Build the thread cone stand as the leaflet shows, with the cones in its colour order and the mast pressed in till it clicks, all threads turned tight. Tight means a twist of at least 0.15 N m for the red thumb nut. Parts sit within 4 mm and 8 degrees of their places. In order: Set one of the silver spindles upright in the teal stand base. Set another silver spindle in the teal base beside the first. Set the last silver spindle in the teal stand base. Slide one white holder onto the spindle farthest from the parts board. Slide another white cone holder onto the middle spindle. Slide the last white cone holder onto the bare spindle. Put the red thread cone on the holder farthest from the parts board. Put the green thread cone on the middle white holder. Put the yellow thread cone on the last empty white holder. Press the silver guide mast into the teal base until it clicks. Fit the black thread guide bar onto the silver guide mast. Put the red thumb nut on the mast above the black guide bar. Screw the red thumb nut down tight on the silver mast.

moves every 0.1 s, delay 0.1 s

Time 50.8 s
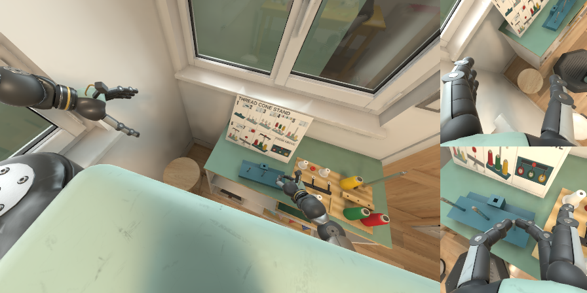C559 R580679312494567574599498511003t500489645i523585643m500510646r477581644e593617182 L425590338552574541520536409126t500576645i523426647m500426647r477426647e362540238

R501505499
R501505499
R501505499
R500504499
R500499499
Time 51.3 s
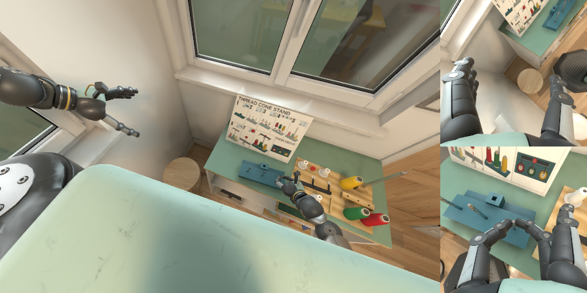C559 R580682312494567574599498510003t500489645i523585643m500510646r477581644e592618183 L425590338552574541520536409126t500576645i523426647m500426647r477426647e362540238

hold
hold
hold
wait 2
Rt500505498m500493498r500499500
Rt500502499i500502499m500497499
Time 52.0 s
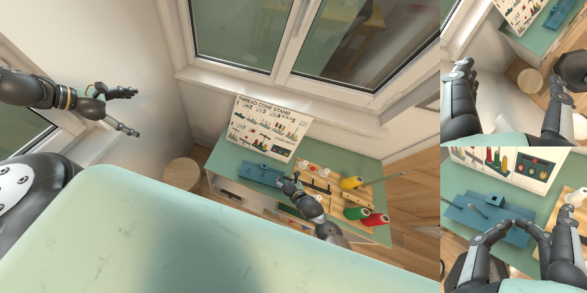C559 R580682312494567574599498510003t500489645i523585643m500510646r477581644e592618183 L425590338552574541520536409126t500576645i523426647m500426647r477426647e362540238

Rt500499500i500501500m500500499r500501500
R500498498m500500499r500501500
R501493494t500499500m500501500
R504488490t500499500i500499500m500501500
R511485486498500500500t500497500i500502499m500503500r500502499
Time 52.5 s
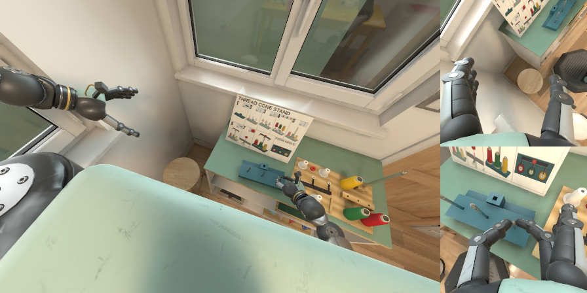C559 R581679310494567574599498510007t500487645i523585642m500512646r477581644e593616180 L425590338552574541520536409126t500576645i523426647m500426647r477426647e362540238

R519485483496500500500t500493500i500506496m500506500r500508495
R531490482495500500500t500490500i500512492m500510500r500513492
R539497481493499500500t500488500i500511492m500512500r500513491
R543504480492499499500t500489500i500508494m500511500r500513491
R543510480492500499500t500492500r500510492e527479502
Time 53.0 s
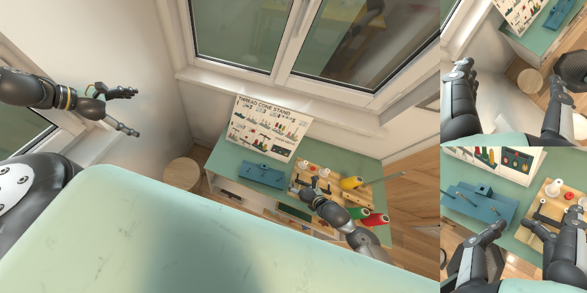C559 R595675301494574567599498511027t500477645i523595636m500522646r477593636e603608177 L425590338553574541520536409126t500576645i523426647m500426647r477426647e362540238

R544512481492500500500i500505496
R543512481492500500500i500505495r500503497
R539511482492500500500r500502498
R536509483492500499500i500503497r500502498
R531507486494500499500i500502498
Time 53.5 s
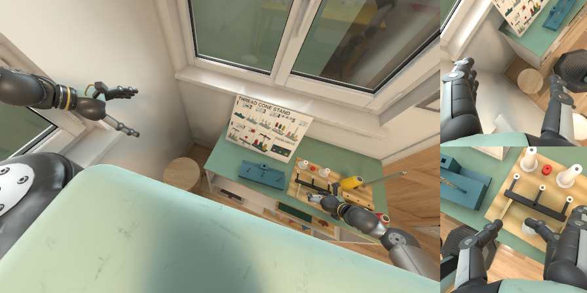C559 R618682290495583555599499511039t500471645i523599633m500527646r477598633e615598178 L425590338552574541520536409126t500576645i523426647m500426647r477426647e361540238

R525505489495500500500
R517503491r500505495
R510501494498500500500i500502498
R505501497i500505496
hold
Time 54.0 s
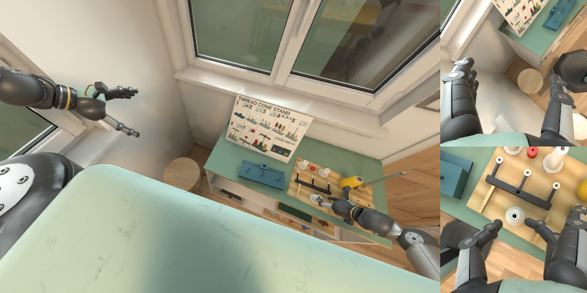C559 R629684286495587549599500511039t500471645i523597634m500527646r477597634e620594180 L425590338552575541520536409126t500576645i523426647m500426647r477426647e361540238

hold
R499499499
Ri500502498
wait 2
R499507502i500503498
R498514504
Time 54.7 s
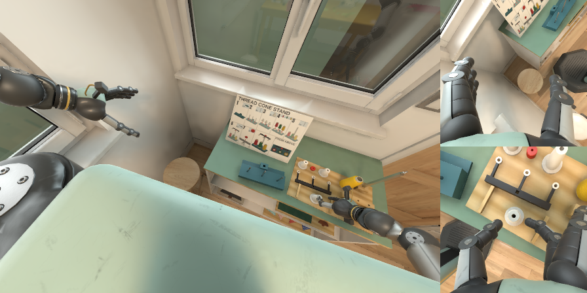C559 R629684286495587549599500511039t500471645i523601631m500527646r477598633e620594181 L425590338552575541520536409126t500576645i523426647m500426647r477426647e361540238

R498518506i500502498
R499517506
R500513504
R500509502
R500504500
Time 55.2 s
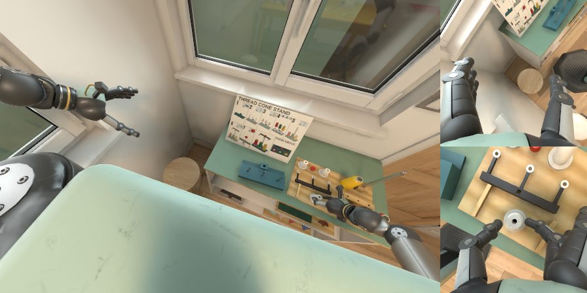C559 R628693288495587549599500511039t500471645i523603629m500527646r477598633e617600185 L425590338552575541520536409126t500576645i523426647m500426647r477426647e361540238

R499501500
hold
hold
R500499499500501500500t500502500m500499500
Rt500505500m500496500
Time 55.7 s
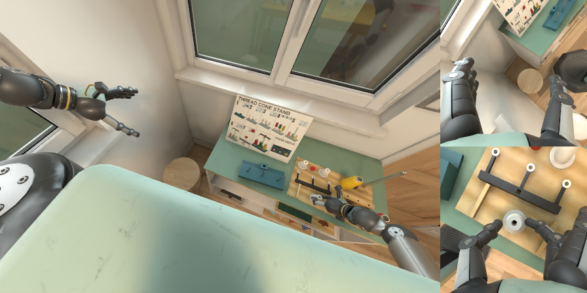C559 R628694289495587549599500511039t500471645i523603629m500527646r477598633e617601186 L425590338552575541520536409126t500576645i523426647m500426647r477426647e361540238

hold
R500500499501499500500t500505500m500496500
Rt500505500m500496500
R500499499500500500500t500505500m500496500
Rt500505500m500496500
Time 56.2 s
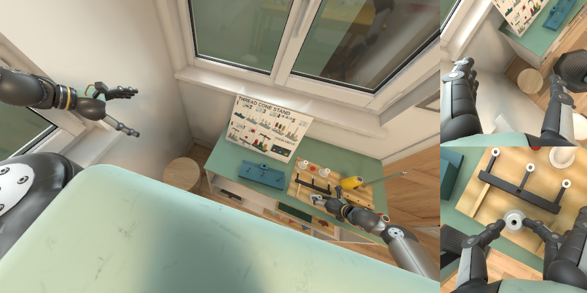C559 R628694289495587550599500511029t500477645i523603629m500523646r477598633e617601185 L425590338552575541520536409126t500576645i523426647m500426647r477426647e361540238

Rt500505500m500496500
Rt500502499i500499501m500497499
Rt500505498i500496504m500491497r500503498
Rt500509496i500494505m500485494r500499501
Ri500494505r500495503
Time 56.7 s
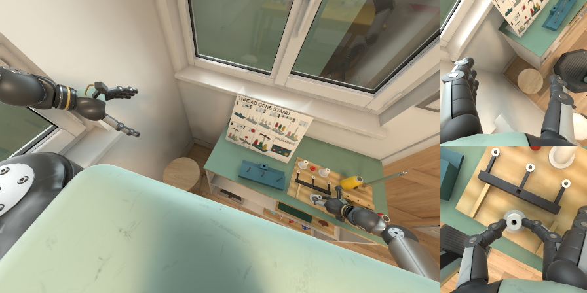C559 R628694289495587549599500511023t500480645i523601630m500521646r477599633e617601185 L425590338552575541520536409126t500576645i523426647m500426647r477426647e361540238

Rt500510496i500494505m500485495r500493505
Rt500509497i500494505r500494505
Ri500494505r500493504
Ri500494504r500493504
Ri500496503r500494504
